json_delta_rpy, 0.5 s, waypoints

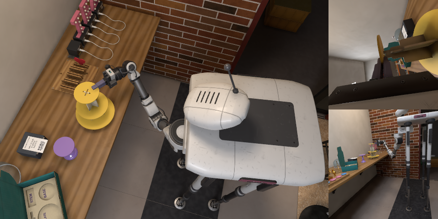R 712 -242 1096, 72 69 0, 0 0 -100, 4. Base. Camera 339 424 2317, 0 -43 -90, -99 -9 5

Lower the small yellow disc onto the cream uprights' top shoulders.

{"arm": {"position": {"x": -0.3, "y": -0.3, "z": -22.9}, "rotation": {"roll": 0.0, "pitch": 0.0, "yaw": 0.1}, "grip": 0.00}}
